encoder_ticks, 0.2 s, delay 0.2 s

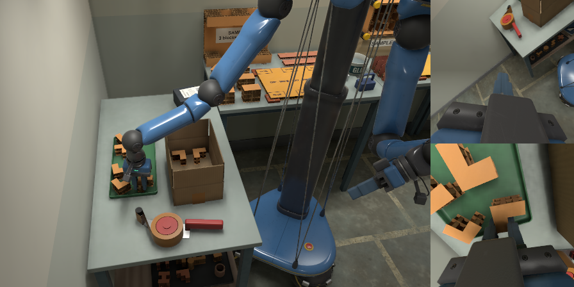R joints 34 34 45 0 -80 121, 529 -515 36, 0 0 -100, -42 91 0, 23. L joints 19 12 122 54 -112 -93, 506 188 337, 36 -67 -65, -85 5 -52, 0. Torso joints 789. Base. Camera 1234 98 1048, -69 -30 -66, -43 90 3
2431,2438,2561,2047,1143,3429,23,2269,2189,3435,2664,775,990,0,789,0,0,2048

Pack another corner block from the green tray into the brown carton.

2428,2361,2865,2045,943,3416,20,2270,2189,3435,2664,775,990,0,789,0,0,2048
